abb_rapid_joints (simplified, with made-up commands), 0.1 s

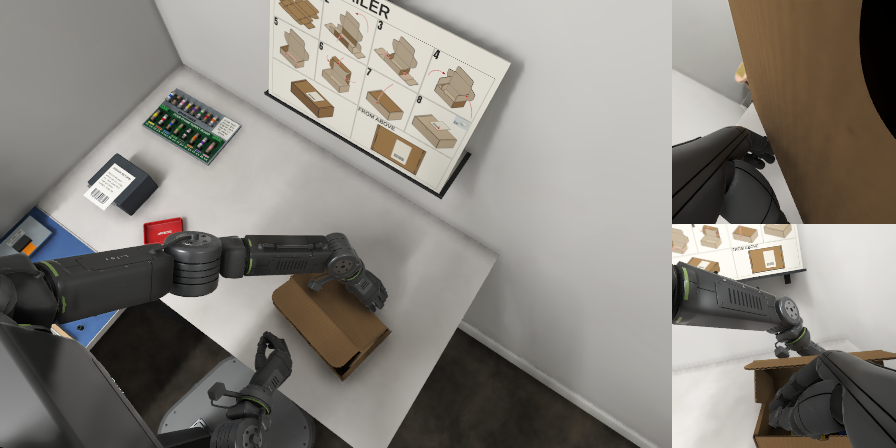R joints -17 29 -53 126 -36 -42 107, 297 20 210, 22 74 -64, 97 -25 4, 0, tips 13 38 105, 18 46 106, 3 42 105, -11 42 102, -23 44 92. L joints 45 -3 -64 32 67 -46 -68, 530 -25 55, 10 18 -98, -7 98 17, 81, tips 13 13 102, 18 -92 103, 3 -92 104, -11 -92 101, -24 -90 84. Torso joints 917. Base. Camera 321 -158 1112, 26 27 -93, 72 -70 0
T_ROB_R: MoveAbsJ [-16.7,29.4,-53.0,126.1,-35.8,-42.0,107.0], v10, fine, tool0;
T_ROB_R: g_MoveTo 0.0;
T_ROB_R: Set_thumb [12.5,37.9,104.6];
T_ROB_R: Set_index [17.9,46.0,105.5];
T_ROB_R: Set_middle [2.9,42.3,105.3];
T_ROB_R: Set_ring [-10.8,42.0,102.1];
T_ROB_R: Set_little [-23.2,43.6,92.0];
T_ROB_L: MoveAbsJ [44.8,-2.9,-63.8,31.8,67.0,-45.6,-68.0], v10, fine, tool0;
T_ROB_L: g_MoveTo 80.6;
T_ROB_L: Set_thumb [12.7,13.2,102.0];
T_ROB_L: Set_index [18.0,-91.7,103.2];
T_ROB_L: Set_middle [3.3,-91.6,104.3];
T_ROB_L: Set_ring [-10.6,-92.1,101.1];
T_ROB_L: Set_little [-23.6,-89.9,84.4];
Set_torso [916.6];
Set_base [0.0,0.0,0.0];

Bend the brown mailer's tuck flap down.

T_ROB_R: MoveAbsJ [-11.6,34.9,-50.9,129.8,-12.3,-39.2,114.0], v300, fine, tool0;
T_ROB_R: Set_thumb [12.7,42.1,103.3];
T_ROB_R: Set_index [17.4,42.7,104.9];
T_ROB_R: Set_middle [3.3,40.8,105.0];
T_ROB_R: Set_ring [-10.8,42.8,102.0];
T_ROB_L: MoveAbsJ [44.8,-2.9,-63.8,32.0,67.0,-45.6,-67.9], v10, fine, tool0;
T_ROB_L: Set_thumb [13.7,12.8,102.0];
T_ROB_L: Set_index [18.1,-91.7,103.3];
T_ROB_L: Set_middle [3.3,-91.8,104.3];
T_ROB_L: Set_ring [-10.5,-92.2,101.0];
T_ROB_L: Set_little [-23.6,-90.5,84.4];
